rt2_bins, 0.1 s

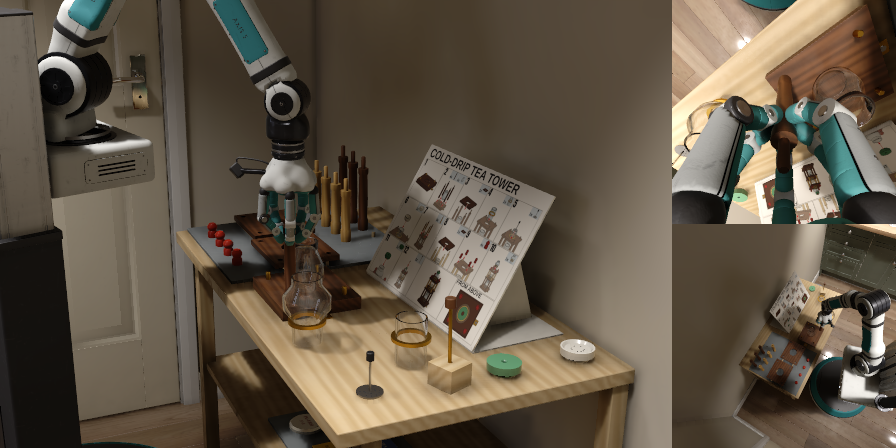R 322 -313 159, 0 0 -100, 97 -24 0, 16, tips 0 -15 145, 15 -4 146, 9 13 145, -10 14 145, -15 -5 146. Base. Camera -603 -1648 715, 58 75 -31, 79 -61 0

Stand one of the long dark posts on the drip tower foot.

0 128 128 128 128 128 128 252 128 122 133 137 125 137 133 135 136 122 136 136 119 125 137 128 128 128
